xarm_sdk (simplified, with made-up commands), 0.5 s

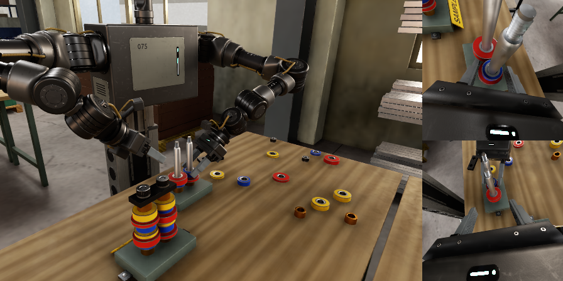R 384 -205 189, -11 73 -67, 99 15 0, 72. L 361 -52 83, -20 -72 -67, -96 27 0, 56. Base. Camera 1010 -574 518, -67 64 -37, 68 73 2
right.set_servo_cartesian([383.7, -205.3, 188.8, -179.9, -47.9, 98.6])
right.set_gripper_position(553)
left.set_servo_cartesian([361.3, -52.1, 83.1, -180.0, -48.3, -105.5])
left.set_gripper_position(434)
base.move(0.0, 0.0, 0.0)

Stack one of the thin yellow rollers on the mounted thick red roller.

right.set_servo_cartesian([379.6, -177.6, 199.7, -180.1, -47.2, 103.0])
left.set_servo_cartesian([367.0, -24.6, 95.4, -180.0, -48.2, -104.7])
